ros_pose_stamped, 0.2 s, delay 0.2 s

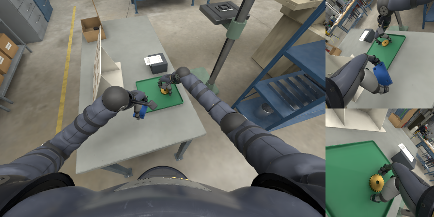R 638 -15 818, 0 0 -100, 76 65 0, 73, tips 15 3 125, 24 91 126, 6 91 125, -10 40 66, -21 39 60. L 416 99 943, -7 1 -100, -98 21 7, 75, tips 15 -3 125, 24 -93 125, 7 -93 125, -10 -42 56, -22 -42 51. Base. Head 0 59. Camera 118 0 1440, 52 0 -85, 0 -100 0
right_pose: {position: {x: 0.6376, y: -0.0153, z: 0.8182}, orientation: {x: 0.421, y: 0.907, z: 0.001, w: 0.002}}
right_gripper: {position: 0.0729}
right_thumb: {thumb_x: 0.0152, thumb_y: 0.0029, thumb_z: 0.1247}
right_index: {index_x: 0.0235, index_y: 0.0908, index_z: 0.1255}
right_middle: {middle_x: 0.0058, middle_y: 0.0907, middle_z: 0.1251}
right_ring: {ring_x: -0.0098, ring_y: 0.0401, ring_z: 0.0661}
right_little: {little_x: -0.0214, little_y: 0.0389, little_z: 0.0598}
left_pose: {position: {x: 0.4164, y: 0.0995, z: 0.9431}, orientation: {x: 0.628, y: -0.777, z: -0.027, w: 0.024}}
left_gripper: {position: 0.0750}
left_thumb: {thumb_x: 0.0150, thumb_y: -0.0032, thumb_z: 0.1247}
left_index: {index_x: 0.0238, index_y: -0.0933, index_z: 0.1254}
left_middle: {middle_x: 0.0065, middle_y: -0.0932, middle_z: 0.1255}
left_ring: {ring_x: -0.0100, ring_y: -0.0425, ring_z: 0.0561}
left_little: {little_x: -0.0218, little_y: -0.0417, little_z: 0.0513}
base: {forward: 0.0000, left: 0.0000, turn_left: 0.000}
head: {pan: 0.001, tilt: 1.023}

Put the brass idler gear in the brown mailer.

right_pose: {position: {x: 0.6368, y: -0.0158, z: 0.8168}, orientation: {x: 0.421, y: 0.907, z: -0.001, w: 0.000}}
right_gripper: {position: 0.0600}
right_thumb: {thumb_x: 0.0153, thumb_y: 0.0089, thumb_z: 0.1247}
right_index: {index_x: 0.0235, index_y: 0.0846, index_z: 0.1255}
right_middle: {middle_x: 0.0064, middle_y: 0.0833, middle_z: 0.1255}
right_ring: {ring_x: -0.0106, ring_y: 0.0402, ring_z: 0.0661}
right_little: {little_x: -0.0211, little_y: 0.0389, little_z: 0.0601}
left_pose: {position: {x: 0.4165, y: 0.0994, z: 0.9434}, orientation: {x: 0.628, y: -0.777, z: -0.027, w: 0.024}}
left_gripper: {position: 0.0601}
left_thumb: {thumb_x: 0.0159, thumb_y: -0.0205, thumb_z: 0.1242}
left_index: {index_x: 0.0228, index_y: -0.0843, index_z: 0.1264}
left_middle: {middle_x: 0.0064, middle_y: -0.0830, middle_z: 0.1251}
left_ring: {ring_x: -0.0104, ring_y: -0.0420, ring_z: 0.0566}
left_little: {little_x: -0.0212, little_y: -0.0408, little_z: 0.0520}
head: {pan: 0.000, tilt: 1.023}
